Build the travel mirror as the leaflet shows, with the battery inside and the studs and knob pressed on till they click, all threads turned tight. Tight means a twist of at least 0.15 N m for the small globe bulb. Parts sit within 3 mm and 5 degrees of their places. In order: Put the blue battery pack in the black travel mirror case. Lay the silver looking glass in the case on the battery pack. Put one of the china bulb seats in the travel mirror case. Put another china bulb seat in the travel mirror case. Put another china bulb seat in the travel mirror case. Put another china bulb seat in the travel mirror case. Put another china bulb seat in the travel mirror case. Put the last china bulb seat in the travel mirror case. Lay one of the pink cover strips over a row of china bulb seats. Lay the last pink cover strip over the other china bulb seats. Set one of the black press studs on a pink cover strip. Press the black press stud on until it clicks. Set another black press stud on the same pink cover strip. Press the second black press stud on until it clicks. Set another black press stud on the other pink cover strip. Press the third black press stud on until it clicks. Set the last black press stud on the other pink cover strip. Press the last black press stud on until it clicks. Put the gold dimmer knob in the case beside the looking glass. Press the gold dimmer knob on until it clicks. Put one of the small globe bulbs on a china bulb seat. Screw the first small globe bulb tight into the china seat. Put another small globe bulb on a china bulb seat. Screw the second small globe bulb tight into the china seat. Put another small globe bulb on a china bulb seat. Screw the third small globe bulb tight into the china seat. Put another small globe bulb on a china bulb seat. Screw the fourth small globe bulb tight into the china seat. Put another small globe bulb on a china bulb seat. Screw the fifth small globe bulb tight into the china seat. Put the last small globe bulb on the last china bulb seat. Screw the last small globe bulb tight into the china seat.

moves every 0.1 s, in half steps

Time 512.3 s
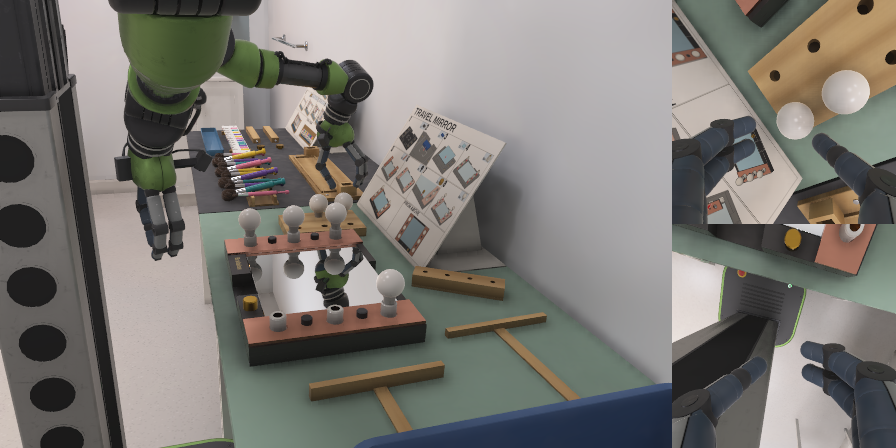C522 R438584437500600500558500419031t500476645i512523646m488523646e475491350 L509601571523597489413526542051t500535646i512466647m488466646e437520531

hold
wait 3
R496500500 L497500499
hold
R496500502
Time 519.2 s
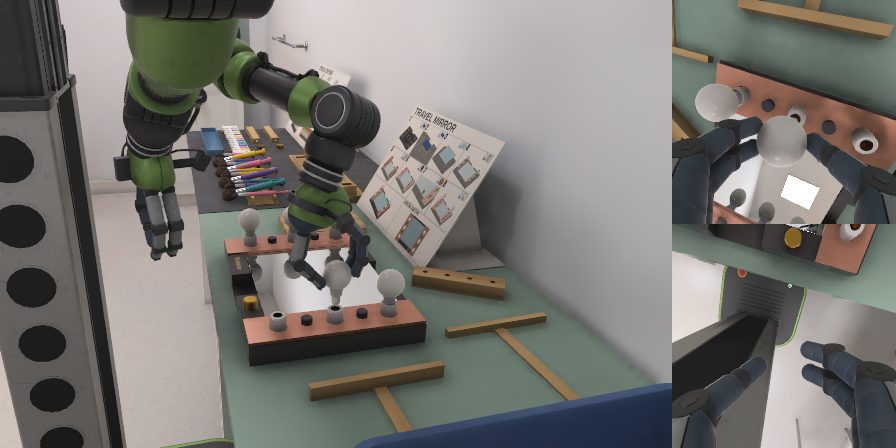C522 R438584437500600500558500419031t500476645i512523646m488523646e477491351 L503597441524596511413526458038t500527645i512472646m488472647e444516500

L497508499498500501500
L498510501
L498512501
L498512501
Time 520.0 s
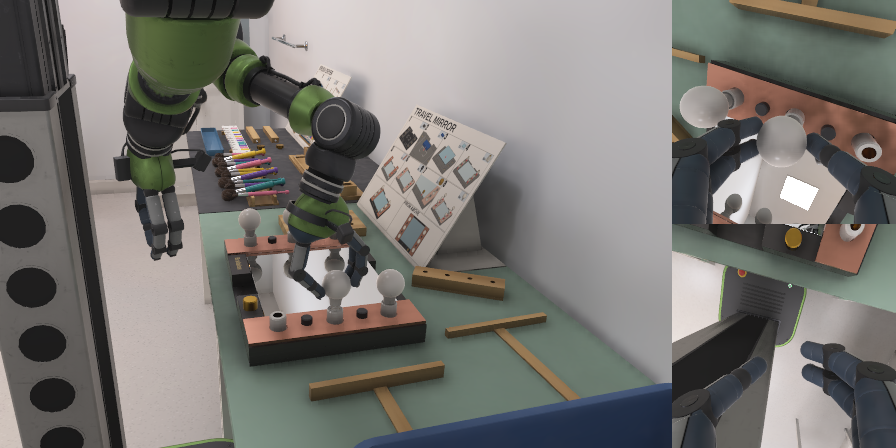C522 R438584437500600500558500419031t500476645i512523646m488523646e477491351 L503601441523597511413526458038t500527645i512472646m488472647e445515499

L498504501
hold
hold
L498500501500522500500t500488497i500510498m500511497
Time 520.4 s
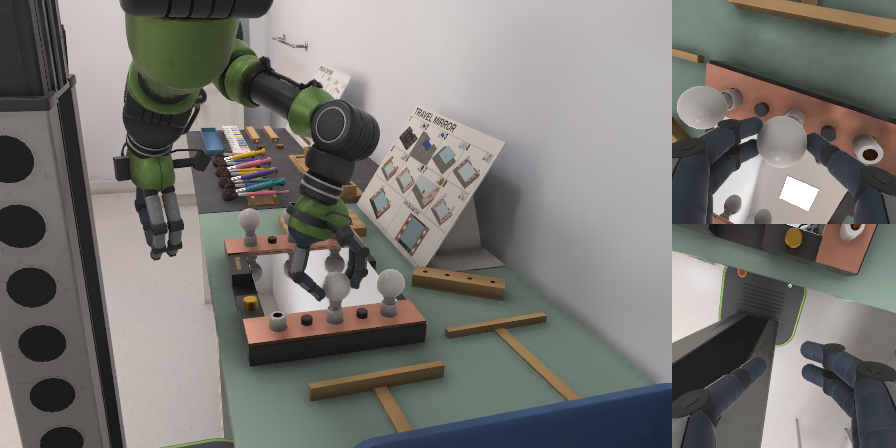C522 R438584438500600500558500419031t500476645i512523646m488523646e477491351 L503601441523597511413526458038t500527645i512473646m488472647e445515498

L496500502500548500500
L496500505500584500500
L497500506500610500500
L497500506500628500500
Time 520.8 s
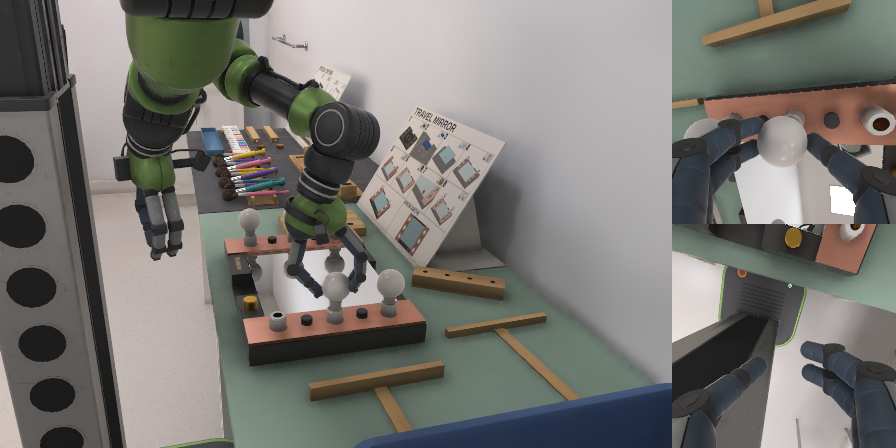C522 R438584437500600500558500419031t500476645i512523646m488523646e477491351 L503601441526596498404526505037t500527645i512473646m488473646e445515498

L497500508500638500500
L499500507502642499500
L499500507503644501500
L501500506503644501500
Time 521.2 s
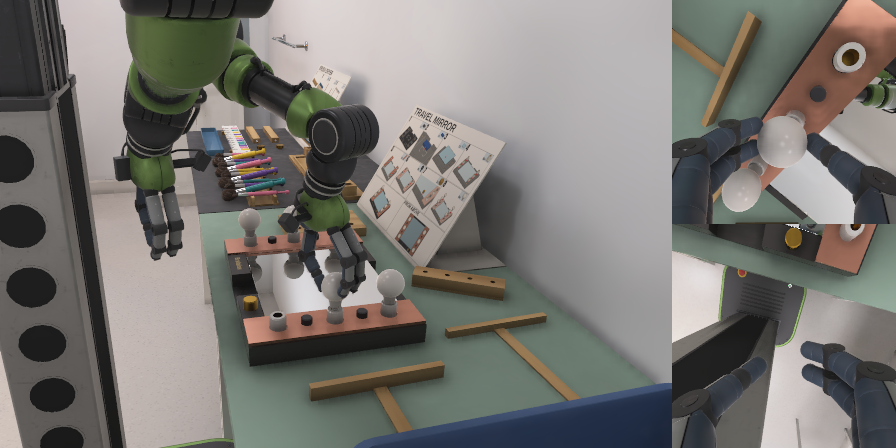C522 R438584438500600500558500419031t500476645i512523646m488523646e477491351 L503601442516596479438526574037t500527645i512473646m488473646e446515497

L503500505503644501500
L503500505502644499500
L505500504501644497500
L504500503501644497500
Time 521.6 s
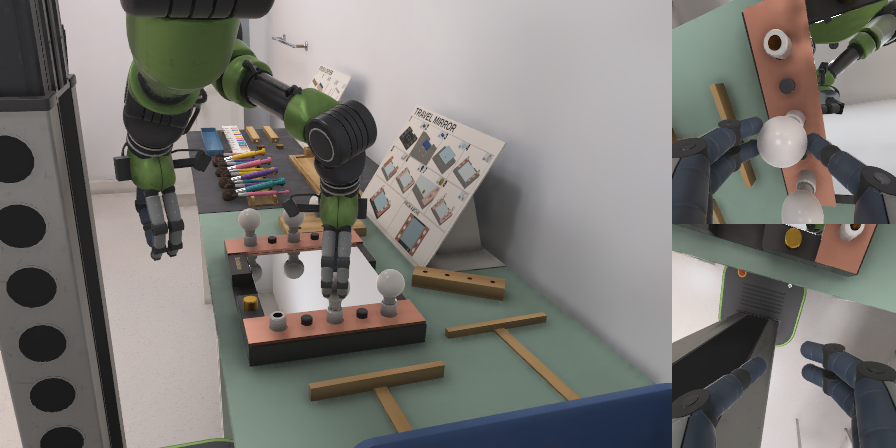C522 R438584437500600500558500419031t500476645i512523646m488523646e477491351 L503601442495596474514526595037t500527645i512473646m488473646e445515497

L505500502501644497500
L504500500501644497500
L504500498499644498500
L504500498499644498500
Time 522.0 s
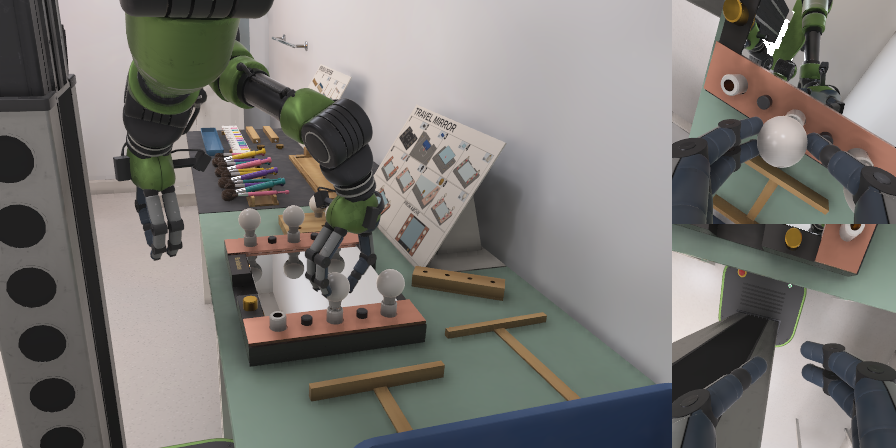C522 R438584437500600500558500419031t500476645i512523646m488523646e477491351 L504602442477596486581527552037t500527645i512473646m488473646e444516498

L501500497499644498500
L501500497499640498500
L500500496499634498500
L501500497499612498500
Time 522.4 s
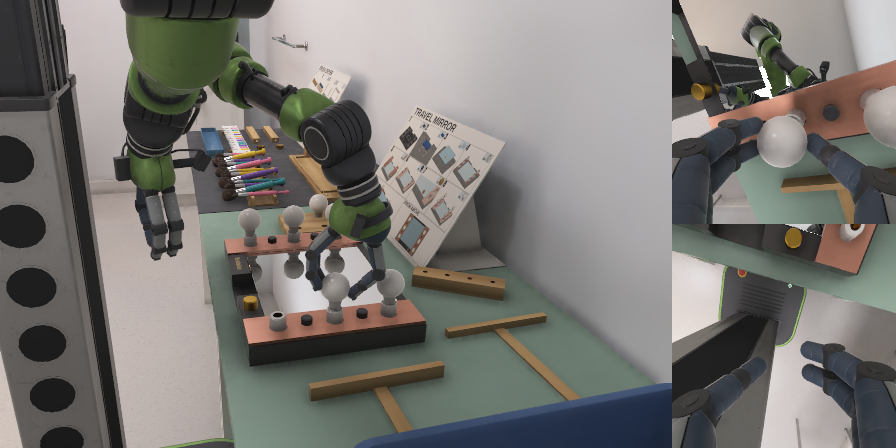C522 R438584437500600500558500419031t500476645i512523646m488523646e477491351 L504602441474596507593527477037t500527645i512473646m488473646e443516499

L501500497499588498500
L500500500499554498500
hold
hold
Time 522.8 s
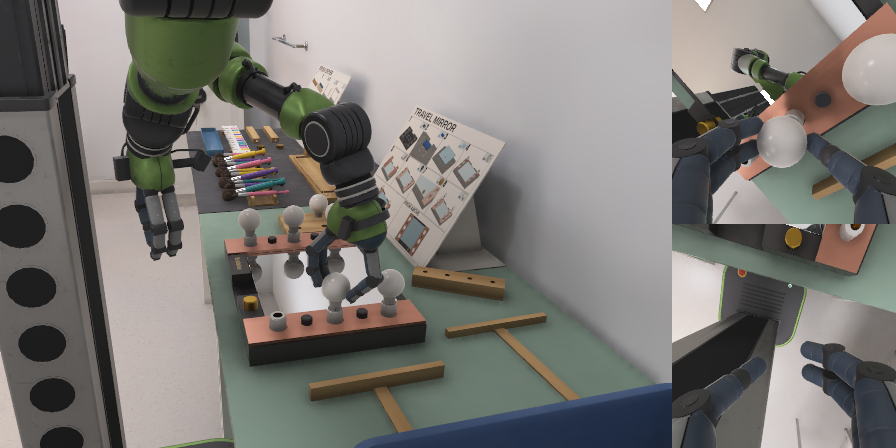C522 R438584437500600500558500419031t500476645i512523646m488523646e477491351 L504602441478596514582526449037t500527645i512473646m488472646e443516500

hold
hold
L498498501499494498500t500491498i500508498m500508498
L498498501499488498500t500497499i500503499m500503499
L498498501499474498500t500501500i500499500m500499500
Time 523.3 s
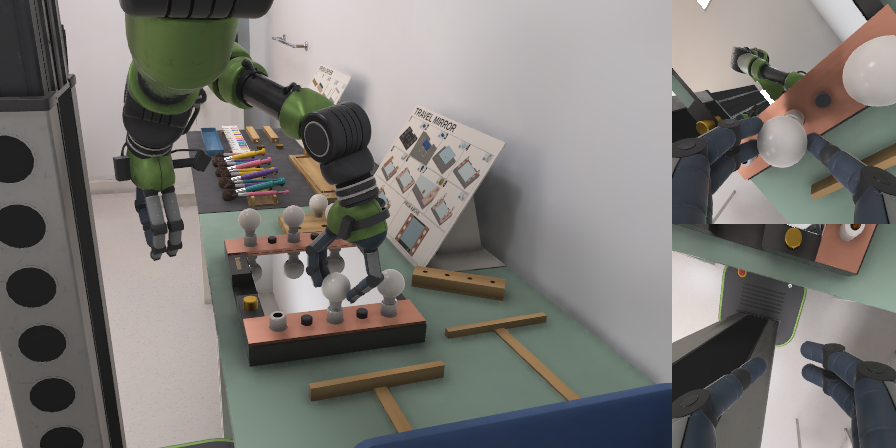C522 R438584437500600500558500419031t500476645i512523646m488523646e477491351 L504602441478597514583526451038t500528645i512473646m488472646e443516500

L499498503500460500500t500502500i500498500m500498500
L497498504500436500500t500503500i500497500m500497500
L498498505500412500500i500497500
L498500505500390500500t500502500m500498500
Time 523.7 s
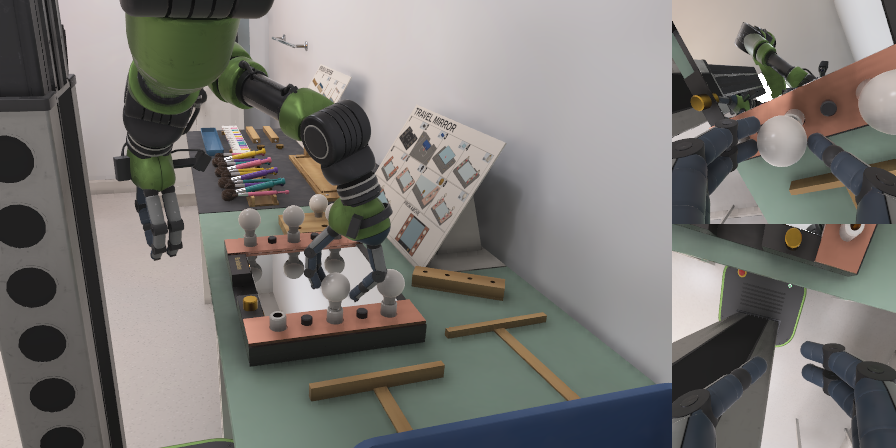C522 R438584437500600500558500419031t500476645i512523646m488523646e477491351 L504602441474597505595526481044t500531645i512470646m488469646e443516500

L498500505500376500500t500502500m500499500
L497500506500368500500
L497498506500366500500
L497498506500364500500
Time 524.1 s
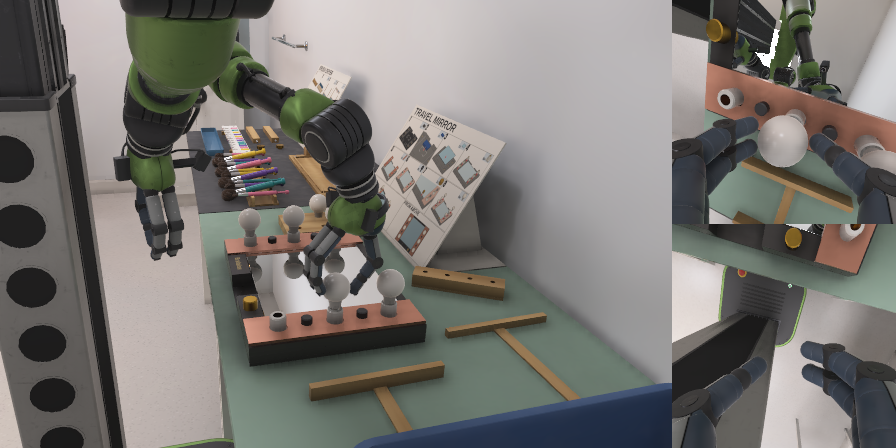C522 R438584437500600500558500419031t500476645i512523646m488523646e477491351 L504602442477596486582527550047t500532645i512469646m488468646e444516499

L496498505502364499500
L493500504502364499500
L493498504500366500500
L493498504500366500500
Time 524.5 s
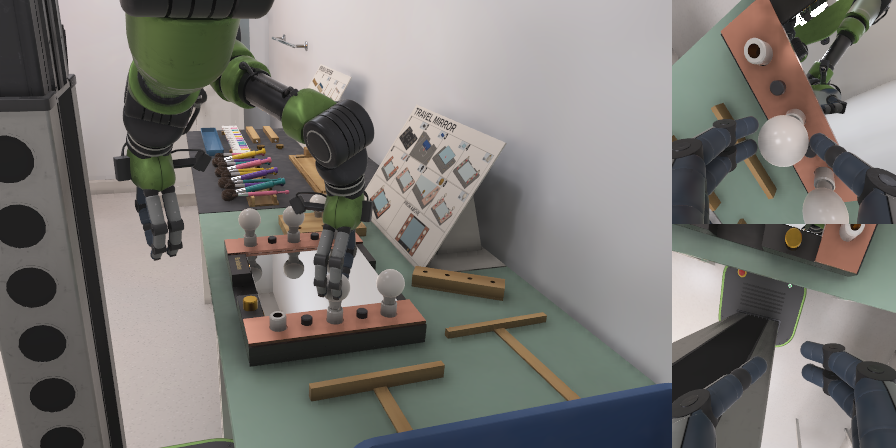C522 R438584437500600500558500419031t500476645i512523646m488523646e477491351 L503602442495596474521527594047t500532645i512469646m488468646e445515498

L494498501501366502500
L494500501501364502500
L495500498499364503500
L495498498498364501500
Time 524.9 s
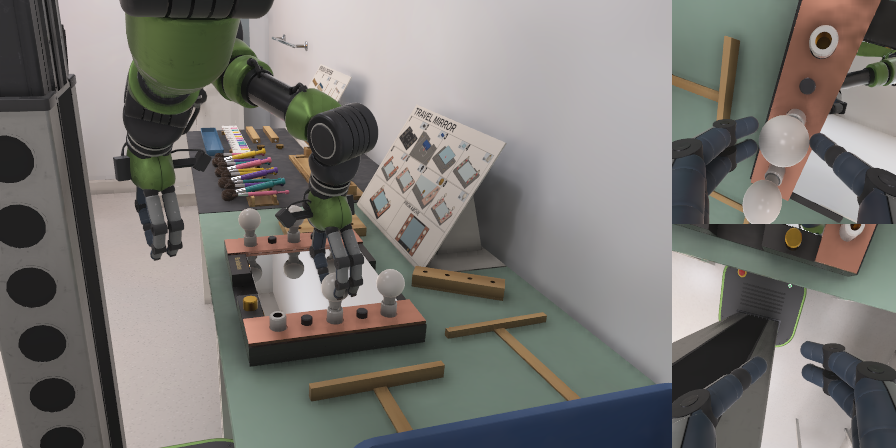C522 R438584437500600500558500419031t500476645i512523646m488523646e477491351 L503602442515596477447527581047t500532645i512469646m488468646e446515497

L495498498498366501500
L495498498500366500500
L496498497499366503500
L496498497499364503500
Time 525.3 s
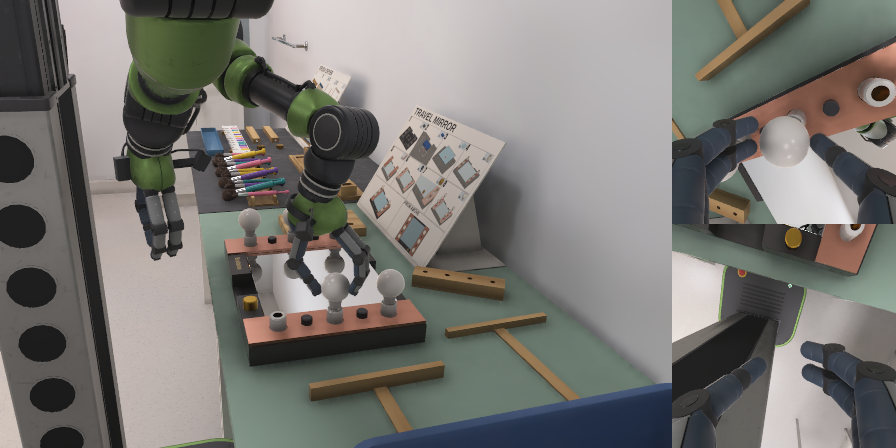C522 R438584437500600500558500419031t500476645i512523646m488523646e477491351 L503602441527596494406527519047t500532645i512469646m488468646e445515498

L499498498498366501500
L497500499498378501500
L497500499498396501500
L497500499498432501500
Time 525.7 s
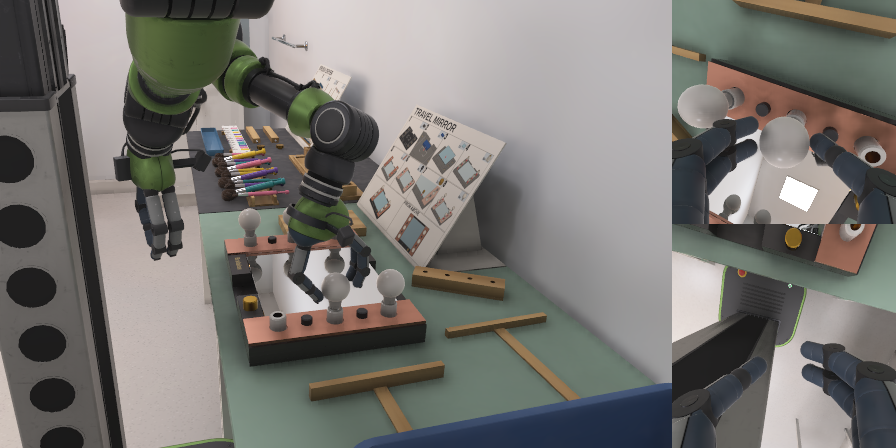C522 R438584437500600500558500419031t500476645i512523646m488523646e477491351 L503602441523596513417527451047t500532645i512469646m488468646e445516499

hold
hold
L496498502500498500500
hold
hold
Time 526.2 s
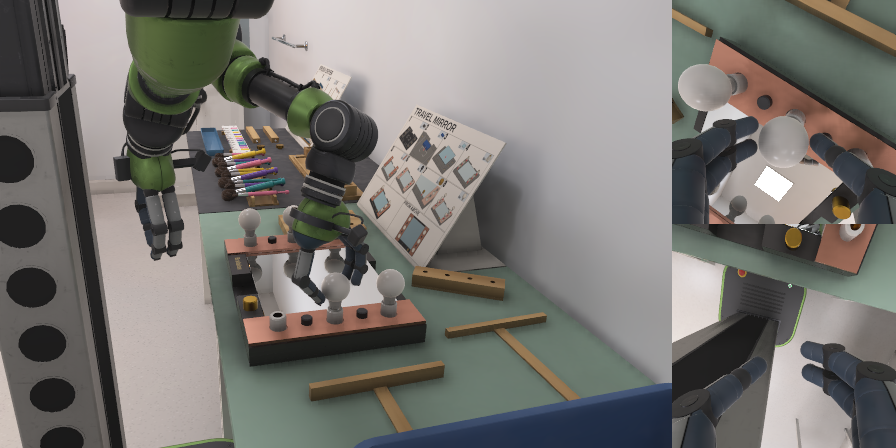C522 R438584437500600500558500419031t500476645i512523646m488523646e477491351 L503602441521597516426526439047t500532645i512469646m488468646e445516499

hold
hold
hold
L499498503
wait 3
Lt500496500i500504500m500504500
Lt500495500
Li500505500m500504500
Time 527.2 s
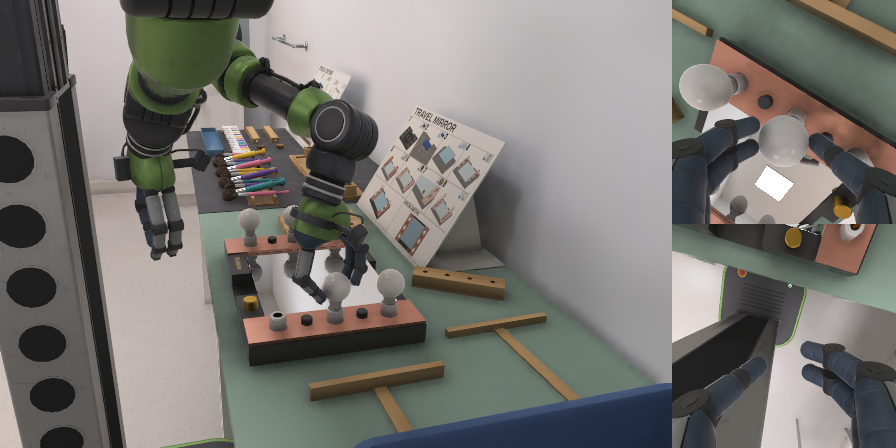C522 R438584437500600500558500419031t500476645i512523646m488523646e477491351 L503601441521597516425526439042t500530645i512471646m488471646e445516499

Lt500501500i500504500m500504500
Lt500501500i500499500m500504500
Lt500496499i500501500m500501500
Lt500490498i500505499m500503499
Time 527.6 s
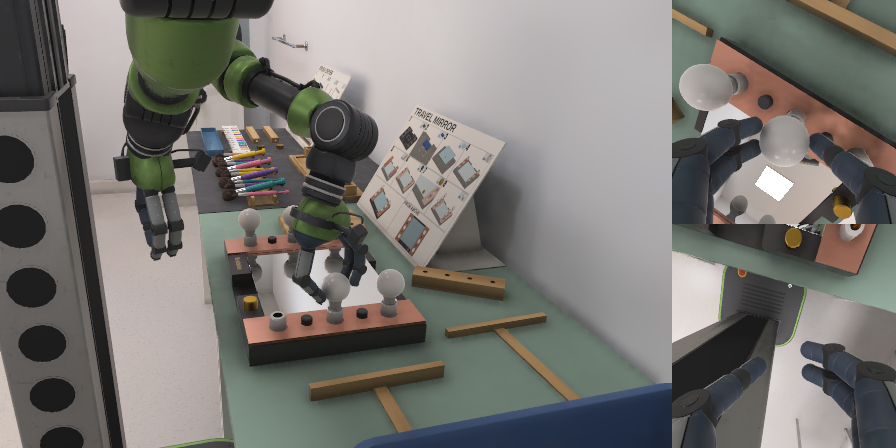C522 R438584437500600500558500419031t500476645i512523646m488523646e477491351 L503601441521597516425526439041t500531645i512472646m488473646e445516499

Lt500485496i500509498m500507498
L496500502499502498500i500510498m500509498
L496498502499520498500t500487497i500510498m500510498
L495498503500544500500
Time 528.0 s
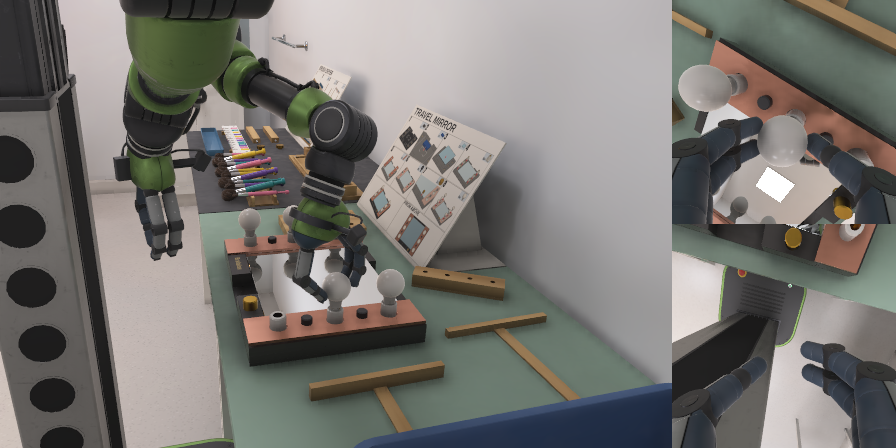C522 R438584437500600500558500419031t500476645i512523646m488523646e477491351 L503602441522596515424526441038t500528645i512473646m488473646e444516500

L496498505502578499500
L496498505502604499500
L497498506502624499500
L497498506501632502500
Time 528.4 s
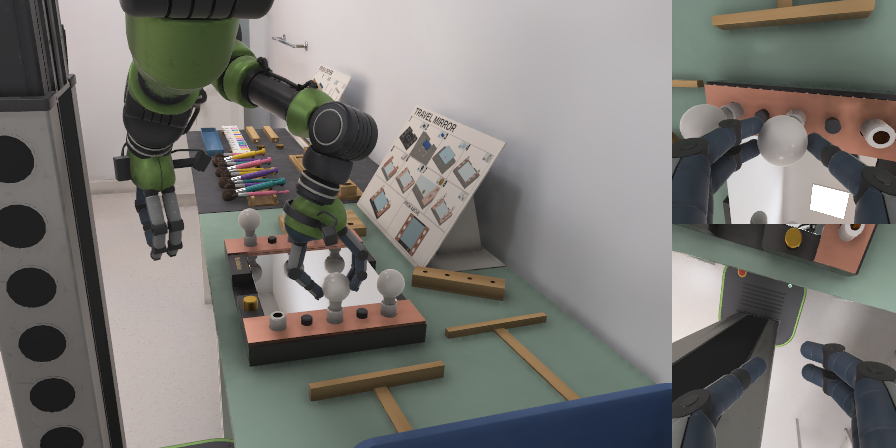C522 R438584437500600500558500419031t500476645i512523646m488523646e477491351 L503602442527596502405527489038t500528645i512473647m488473646e445516499

L499500507501636502500
L501500506501638502500
L501498506502638499500
L500498504502638499500
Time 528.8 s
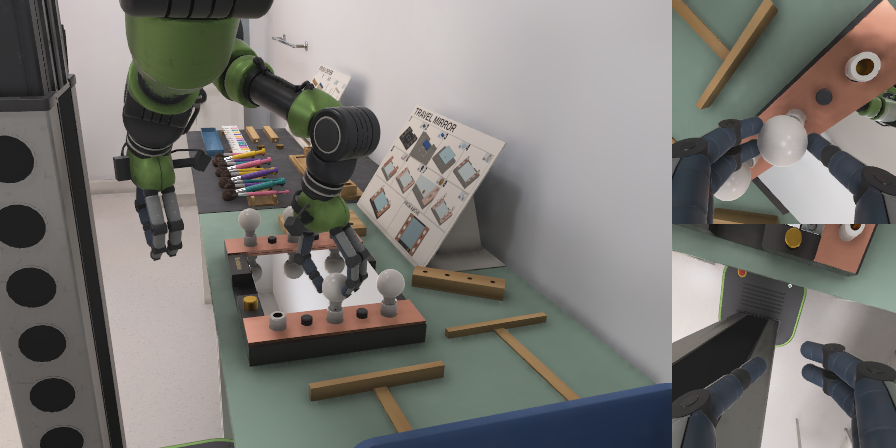C522 R438584437500600500558500419031t500476645i512523646m488523646e477491351 L503602442520596482426527561037t500528645i512473647m488473646e446515498

L502498504502638499500
L504498503502638499500
L504498503502638499500
L503500501502638499500
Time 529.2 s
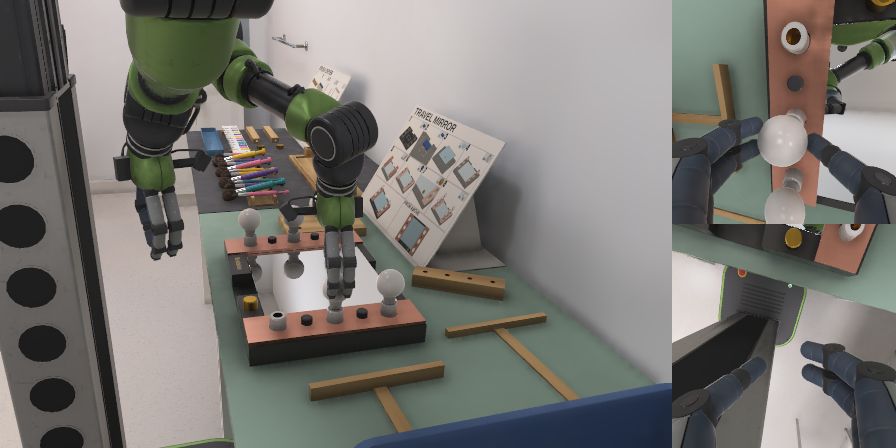C522 R438584437500600500558500419031t500476645i512523646m488523646e477491351 L503602442501596473494527596038t500528645i512473647m488473646e445515497

L503500501502638499500
L502498499501638497500
L502498499501638497500
L501498497501638497500
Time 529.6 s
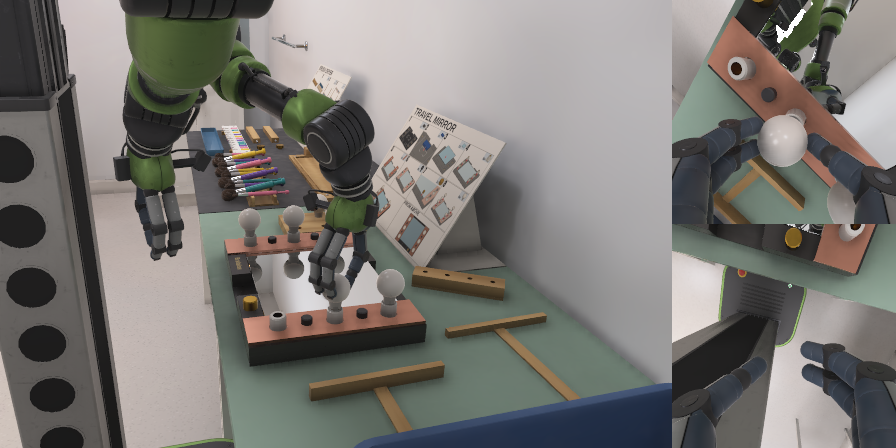C522 R438584437500600500558500419031t500476645i512523646m488523646e477491351 L504602442483596479558527577037t500528645i512473647m488473646e444516498

L501500497501638497500
L499500498501638497500
L498498496501636497500
L498498496499628498500
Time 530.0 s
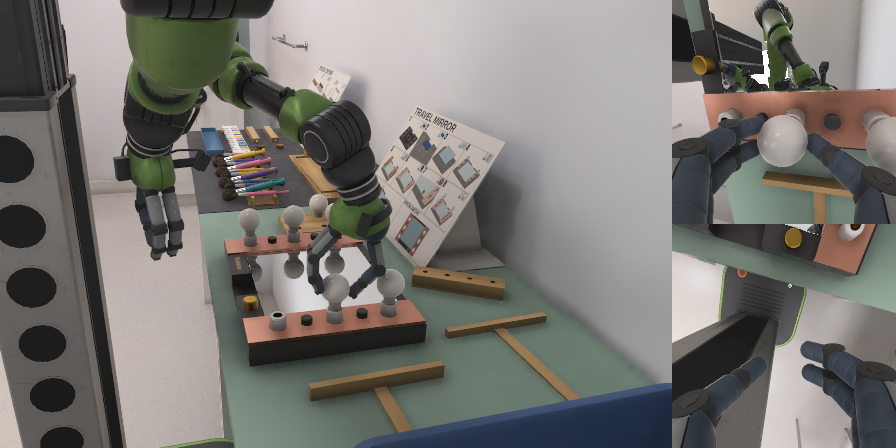C522 R438584437500600500558500419031t500476645i512523646m488523646e477491351 L504602441474596501596526501037t500528645i512473647m488473646e443516499

L499498498499608498500
L499498498499584498500
L498498501499552498500
hold
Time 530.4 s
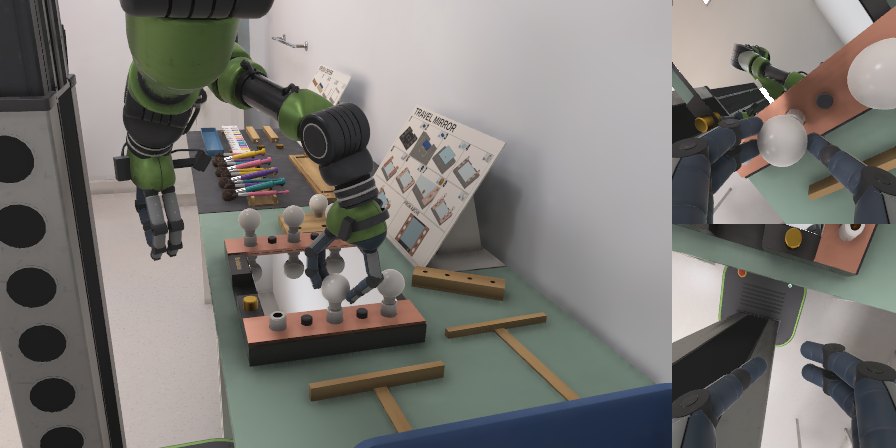C522 R438584437500600500558500419031t500476645i512523646m488523646e477491351 L504602441478597514583526451037t500527645i512473647m488473646e443516500

hold
hold
hold
L500498500500494500500t500491498i500508498m500508498
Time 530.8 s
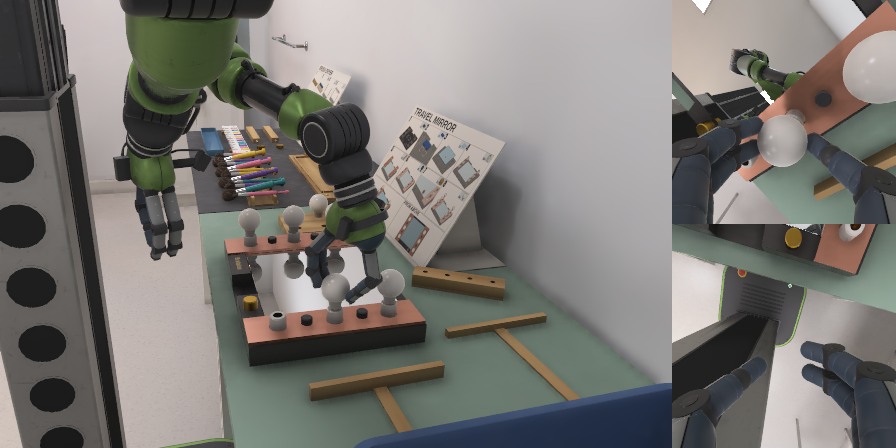C522 R438584437500600500558500419031t500476645i512523646m488523646e477491351 L504602441479597515581526448037t500528645i512473647m488473646e443516500

L500498500500488500500t500497499i500503499m500503499
L500498500500474500500t500501500i500499500m500499500
L499498503499460498500t500502500i500498500m500498500
L498498505499436498500t500503500i500497500m500497500
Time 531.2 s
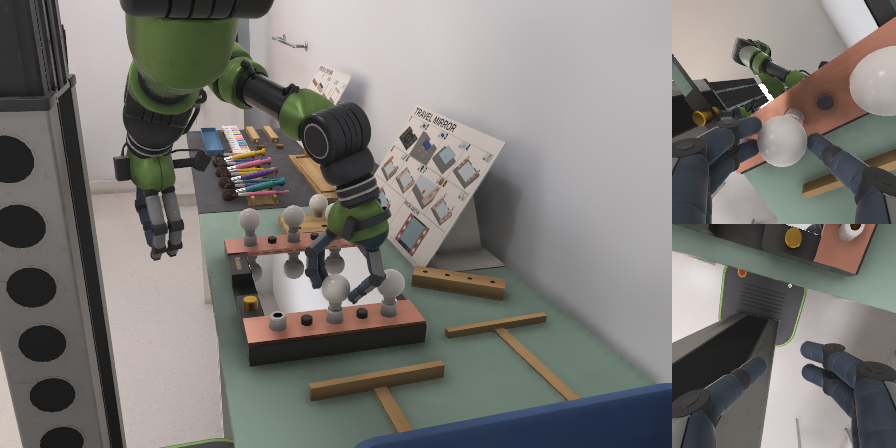C522 R438584437500600500558500419031t500476645i512523646m488523646e477491351 L504602441476597511589526462042t500530645i512471647m488471647e443516500

L498498505500412500500i500497500m500497500
L498500505500390500500m500498500
L498500505500374500500t500501500
L497500506502366499500t500501500
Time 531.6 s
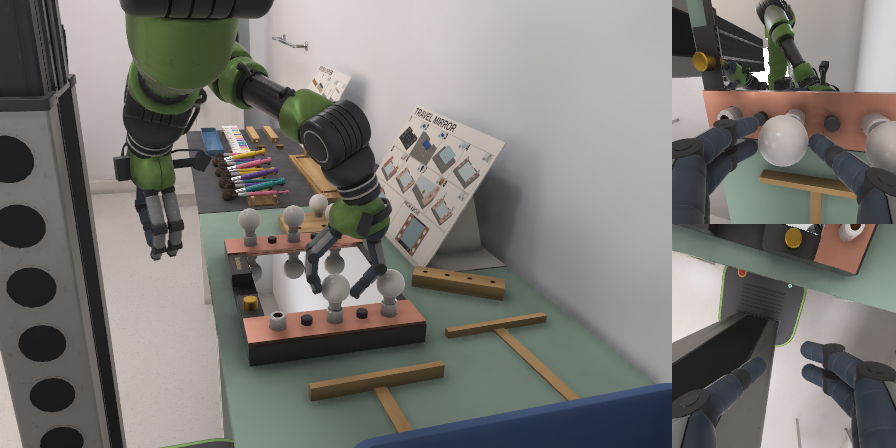C522 R438584437500600500558500419031t500476645i512523646m488523646e477491351 L504602442474596494594527523046t500532645i512469647m488469647e443516499

L497498506502364499500t500501500
L497498506502364499500
L496498505500364500500
L496498505500364500500
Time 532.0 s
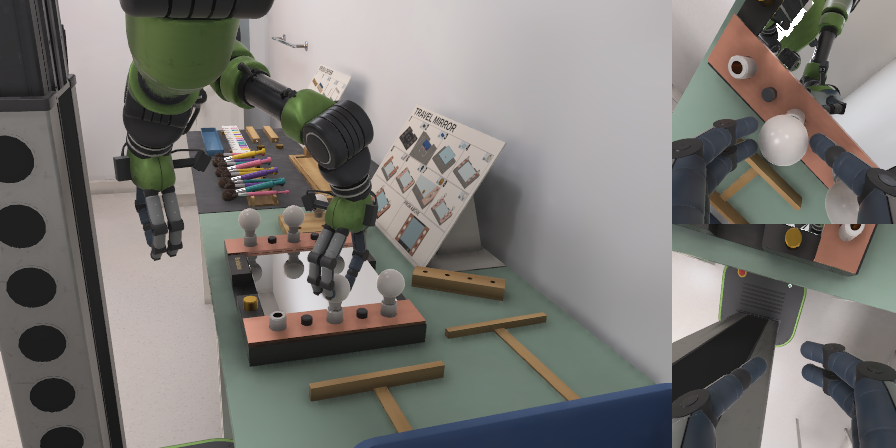C522 R438584437500600500558500419031t500476645i512523646m488523646e477491351 L504602442487596477548527584046t500532645i512469647m488469647e444515498

L493498504500364500500
L492498502500364500500
L494500501501364502500
L494500501501364502500
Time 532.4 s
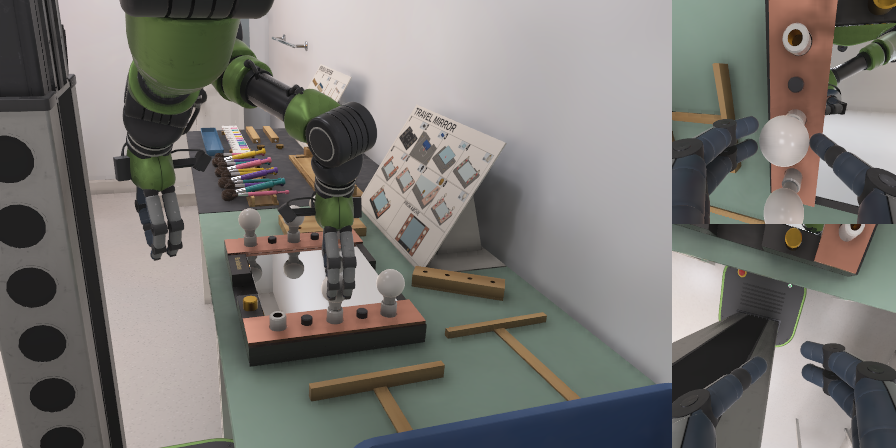C522 R438584437500600500558500419031t500476645i512523646m488523646e477491351 L503602442507596474473527592047t500532645i512469647m488469647e445515497

L496498500501364502500
L493498499501364502500
L495498498500364500500
L495500498500364500500
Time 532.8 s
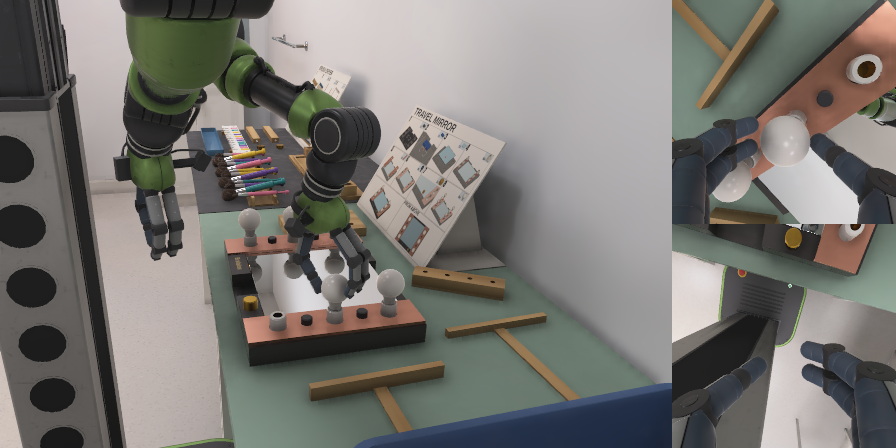C522 R438584437500600500558500419031t500476645i512523646m488523646e477491351 L503602441523596487415527545047t500532645i512469647m488469647e446515497

L495500498498364501500
L496498497498364501500
L496498497498366501500
L499498498498378501500
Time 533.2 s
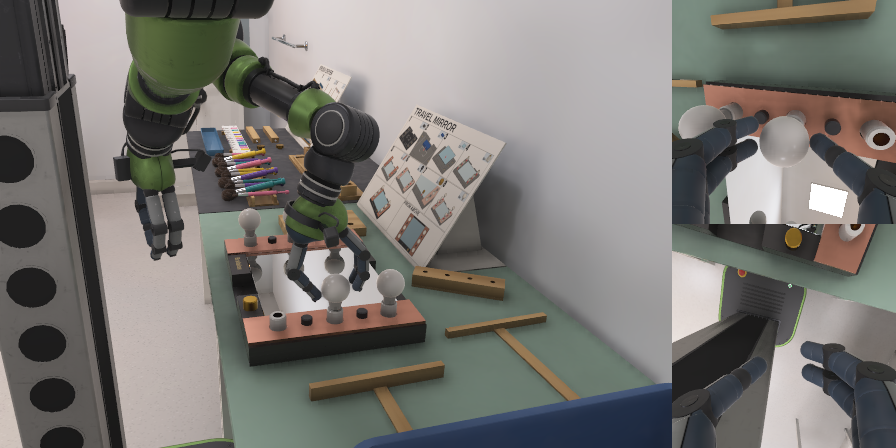C522 R438584437500600500558500419031t500476645i512523646m488523646e477491351 L503602441525596508408527470047t500532645i512469647m488469647e445515498

L499498498498396501500
L499498498498430501500
hold
L496500502
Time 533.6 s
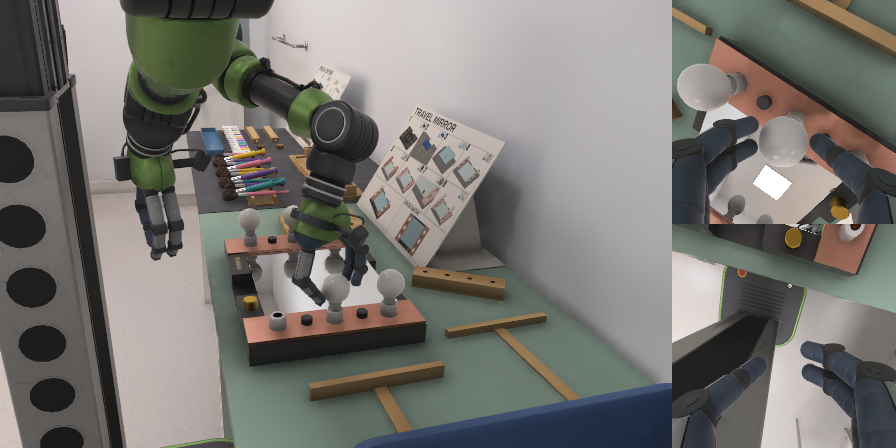C522 R438584437500600500558500419031t500476645i512523646m488523646e477491351 L503602441520597516427526437047t500532645i512469647m488469647e445516499

hold
hold
hold
Lt500495500i500505500m500505500
hold
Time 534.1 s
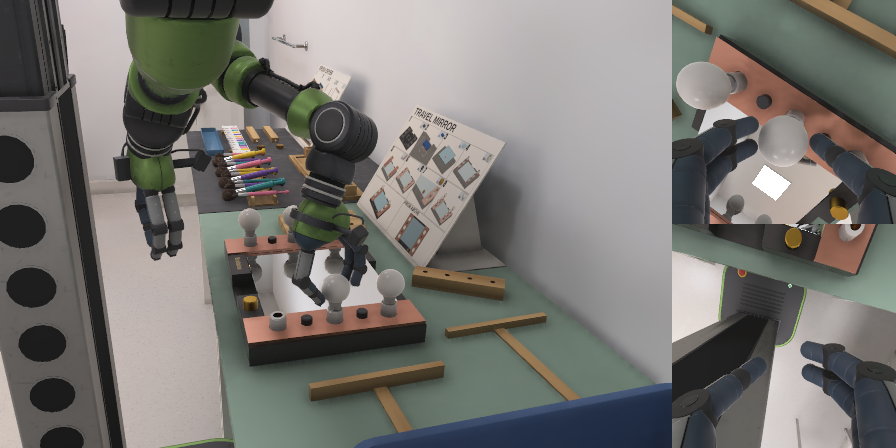C522 R438584437500600500558500419031t500476645i512523646m488523646e477491351 L503602441520597516427526437045t500532645i512469647m488469647e445516499

Li500505500m500505500
Lt500501500i500501500m500501500
Lt500495499i500504499m500504499
Lt500488497i500508498m500508498
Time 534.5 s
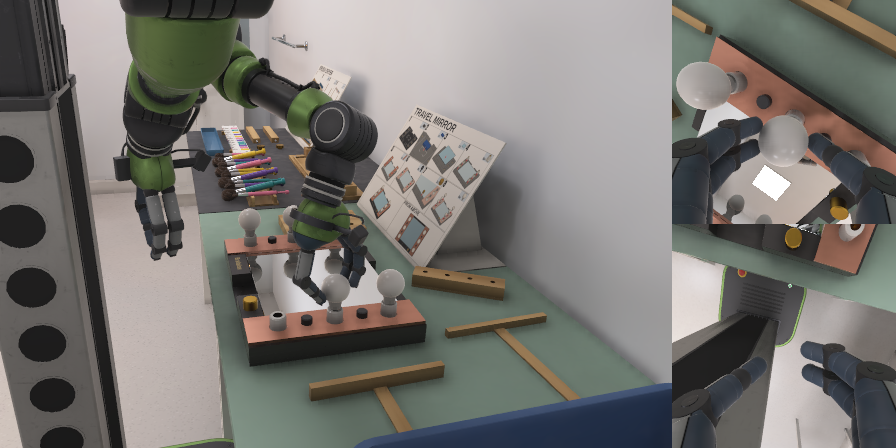C522 R438584437500600500558500419031t500476645i512523646m488523646e477491351 L503602441520597516427526437040t500529645i512473647m488472647e445516499

Lt500483495i500511497m500511497
Li500511497m500511497
L498498501500512500500i500512497m500513497
L497498504500534500500t500486496
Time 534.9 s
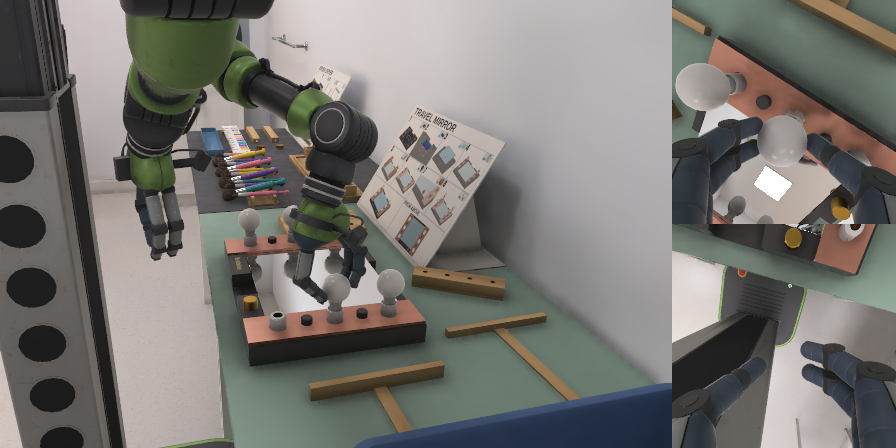C522 R438584437500600500558500419031t500476645i512523646m488523646e477491351 L503602441521597515425526440037t500527645i512473646m488473646e445516499

L497498504500564500500
L497498506502596499500
L497498506502620499500
L497498508500634500500
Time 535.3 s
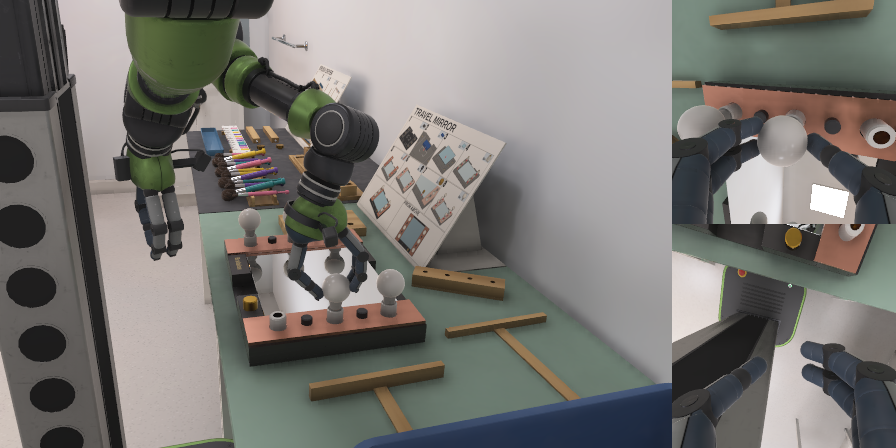C522 R438584437500600500558500419031t500476645i512523646m488523646e477491351 L503602442526596502404527490037t500527645i512473646m488473646e445515499

L499498507500642500500
L501498506500644500500
L501498506502644499500
L503498505503644501500
